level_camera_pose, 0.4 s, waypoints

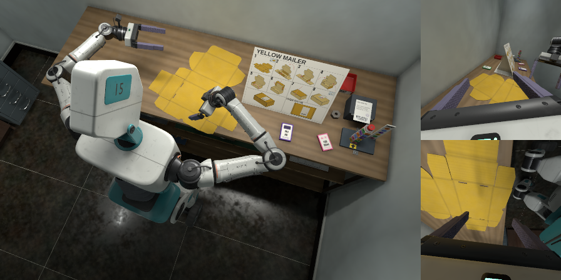R -96 1105 564, -47 84 27, -50 0 -87, 128. L -274 1013 885, 98 22 -2, 4 -28 -96, 128. Base. Camera 2035, -4 94 33, 100 4 0
R476776391453584527450500413128 L432753471598522498504472404128 B500500500

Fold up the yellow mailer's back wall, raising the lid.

L421772470588547491489500401128
